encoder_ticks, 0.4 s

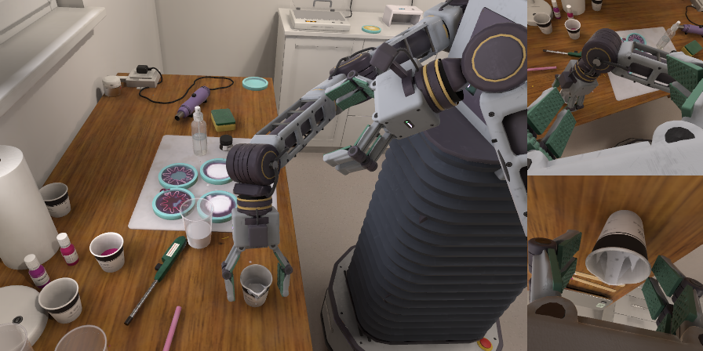R joints 65 -18 -70 40 -104 66 -46, 589 310 52, -5 52 -86, -100 -9 0, 84. L joints 22 50 3 143 -114 92 51, 479 226 343, 65 -37 -66, -12 -91 38, 112. Torso joints 281. Camera 626 701 635, -7 -78 -63, -100 4 6
2793,1845,1255,2506,863,2796,1525,84,2300,2619,2085,3676,751,3094,2626,112,281

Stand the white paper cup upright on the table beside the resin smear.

2796,1854,1256,2521,864,2802,1532,84,2300,2619,2084,3676,751,3094,2627,112,281
